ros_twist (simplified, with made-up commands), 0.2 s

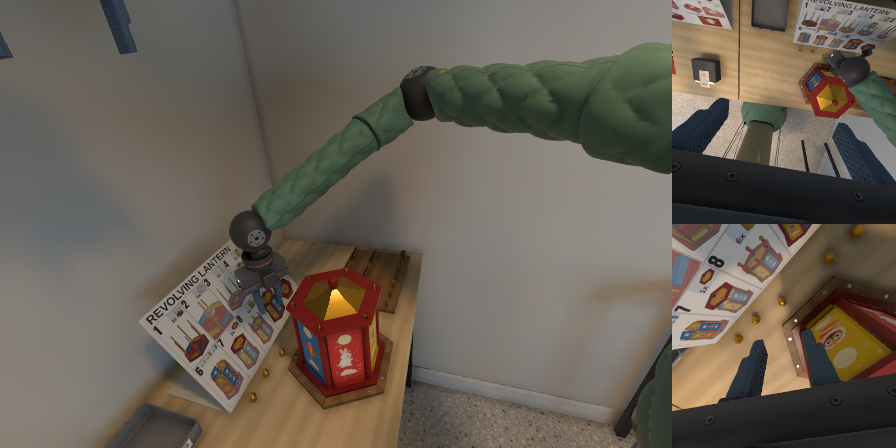R 770 -280 190, 0 0 -100, -46 -89 0, 38. L 738 -64 746, 0 0 -100, 0 -100 0, 110. Base. Camera 350 162 710, 39 -79 -48, -92 -39 -9

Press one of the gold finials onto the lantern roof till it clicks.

right_twist: {linear: {x: 0.012, y: 0.004, z: -0.118}, angular: {x: 0.03, y: 0.01, z: -0.18}}
right_gripper: {position: 0.038}
left_twist: {linear: {x: 0.001, y: -0.002, z: -0.001}, angular: {x: 0.00, y: 0.00, z: 0.00}}
left_gripper: {position: 0.110}
cmd_vel: {linear: {x: 0.000, y: 0.000}, angular: {z: 0.00}}
